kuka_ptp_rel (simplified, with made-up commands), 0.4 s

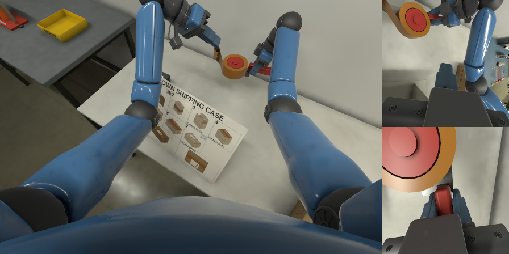R joints 11 52 61 14 -109 -74, 704 -284 971, 9 21 -97, 93 -38 0, 26. L joints -13 50 92 53 -111 18, 603 -78 1184, 5 -78 -63, -52 -56 64, 0. Torso joints 635. Base. Head 0 61. Camera 97 0 1543, 48 0 -88, 0 -100 0

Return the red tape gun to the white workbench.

R: PTP_REL {A1 -0.01, A2 0.06, A3 -0.40, A4 -0.03, A5 0.30, A6 -0.06}
R: GRIP(0.0)
L: PTP_REL {A1 0.03, A2 -0.04, A3 -0.20, A4 -0.04, A5 0.11, A6 -0.19}
SET_torso({t1 -36.0})
